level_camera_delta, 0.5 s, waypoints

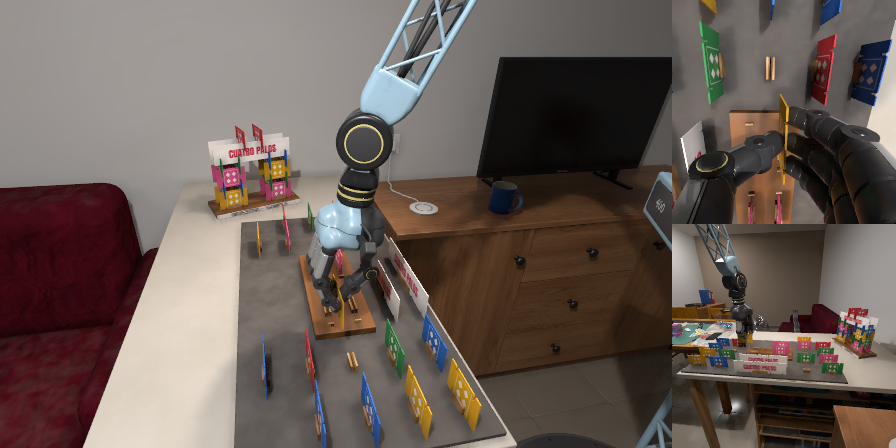R 12 431 557, -13 99 -3, -97 -13 -20, 0, tips 0 -11 176, 30 9 178, 0 9 178, -30 9 178. Base. Camera 552, 1 47 88, 100 -2 0

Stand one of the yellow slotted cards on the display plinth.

R479525558t500511495i500493497m500493497r500493497 B500500500
